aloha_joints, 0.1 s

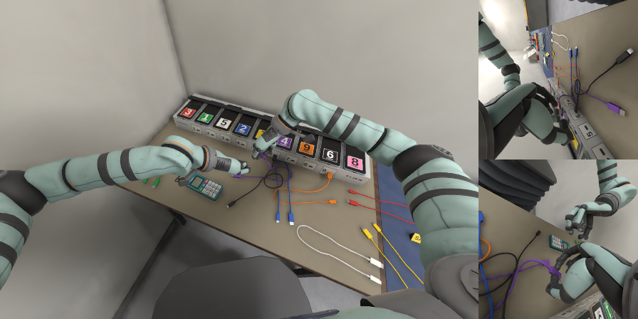R joints 58 54 -48 95 126 -84 -42, 482 -145 865, 9 3 -100, -30 96 0, 3, tips 15 26 90, 18 46 92, 6 37 53. L joints 68 42 -68 115 68 -41 -35, 445 -59 895, 63 -36 -69, 50 87 0, 18, tips 14 -18 91, 14 -61 91, 5 -36 63. Torso joints 217. Base. Head -9 46. Camera 153 -13 1330, 57 -10 -82, -15 -99 2
[1.182, 0.741, -1.190, 2.013, 1.184, -0.715, -0.619, 0.22, 0.014, -0.018, 0.091, 0.014, -0.061, 0.091, 0.005, -0.036, 0.063, 1.013, 0.943, -0.838, 1.664, 2.198, -1.473, -0.737, 0.04, 0.015, 0.026, 0.090, 0.018, 0.046, 0.092, 0.006, 0.037, 0.053, 0.217, 0.000, 0.000, 0.000, -0.149, 0.798]

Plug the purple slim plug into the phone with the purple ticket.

[1.182, 0.741, -1.190, 2.012, 1.184, -0.715, -0.619, 0.22, 0.014, -0.018, 0.091, 0.013, -0.061, 0.091, 0.005, -0.036, 0.063, 0.916, 1.058, -0.807, 1.825, 2.006, -1.262, -0.510, 0.00, 0.015, 0.031, 0.087, 0.018, 0.039, 0.087, 0.006, 0.037, 0.053, 0.217, 0.000, 0.000, 0.000, -0.149, 0.798]
